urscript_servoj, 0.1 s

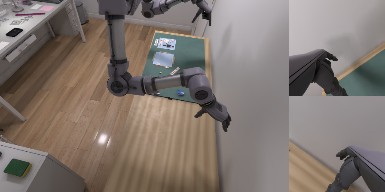R joints 1 26 110 22 -73 9, 488 -386 1040, 0 0 -100, 100 0 0, 96, tips 15 -12 123, 26 105 124, 5 106 125, -16 106 122, -40 102 103. L joints -3 23 132 17 -90 15, 429 331 1115, 0 0 -100, -100 0 0, 72, tips 15 12 123, 26 -105 125, 5 -44 75, -11 -40 67, -27 -38 60. Torso joints 720. Base. Camera 258 -799 1654, -11 60 -79, 98 21 3
servoj([0.0162, 0.4530, 1.9254, 0.3797, -1.2666, 0.1596]) # right
rq_move(0) # right
set_thumb([0.015, -0.012, 0.123]) # right
set_index([0.026, 0.105, 0.124]) # right
set_middle([0.005, 0.106, 0.125]) # right
set_ring([-0.016, 0.106, 0.122]) # right
set_little([-0.040, 0.102, 0.103]) # right
servoj([-0.0575, 0.4013, 2.3082, 0.3027, -1.5642, 0.2659]) # left
rq_move(64) # left
set_thumb([0.015, 0.012, 0.123]) # left
set_index([0.026, -0.105, 0.125]) # left
set_middle([0.005, -0.044, 0.075]) # left
set_ring([-0.011, -0.040, 0.067]) # left
set_little([-0.027, -0.038, 0.060]) # left
set_torso([0.720])
set_base([0.000, 0.000, 0.0000])

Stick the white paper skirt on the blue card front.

servoj([0.0111, 0.4546, 1.9283, 0.3801, -1.2657, 0.1616]) # right
servoj([-0.0621, 0.4034, 2.3110, 0.3034, -1.5631, 0.2681]) # left
rq_move(66) # left
set_index([0.026, -0.104, 0.124]) # left
set_middle([0.005, -0.043, 0.075]) # left
set_ring([-0.011, -0.040, 0.066]) # left
set_base([-0.016, 0.001, -0.0426])
